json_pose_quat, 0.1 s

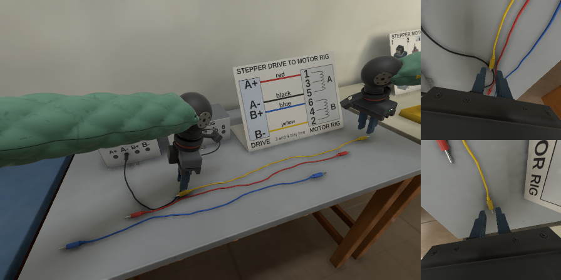R 776 -317 53, 3 -25 -97, 99 11 0, 22. L 682 337 54, -4 26 -96, -99 -15 0, 22. Camera 314 297 444, 81 -10 -58, -18 -98 -7
{"right": {"position": [0.776, -0.317, 0.053], "rotation": [0.096, 0.660, 0.740, -0.085], "gripper": 0.022}, "left": {"position": [0.682, 0.337, 0.054], "rotation": [0.087, -0.752, 0.645, 0.101], "gripper": 0.022}}

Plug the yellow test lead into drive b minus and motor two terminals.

{"right": {"position": [0.776, -0.319, 0.048], "rotation": [0.097, 0.659, 0.741, -0.086]}, "left": {"position": [0.682, 0.338, 0.050], "rotation": [0.086, -0.752, 0.646, 0.100]}}
